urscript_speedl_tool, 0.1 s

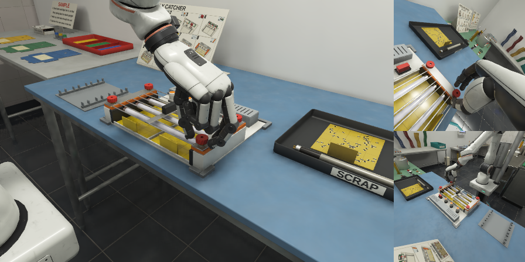R 16 293 489, -3 100 -2, 91 2 -41, 35, tips 21 38 176, 34 94 178, 9 95 178, -14 57 94, -30 56 85. Base. Camera 380, 1 50 86, 100 -1 0

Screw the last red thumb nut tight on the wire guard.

speedl(in_tool([-0.004, 0.004, 0.000, -0.01, -0.03, -1.27]), a=5)
rq_move(190)
set_thumb([0.000, 0.000, 0.000])
set_index([0.000, 0.000, 0.000])
set_middle([0.000, 0.000, 0.000])
set_ring([0.000, 0.000, 0.000])
set_little([0.000, 0.000, 0.000])
set_base([0.000, 0.000, 0.00])
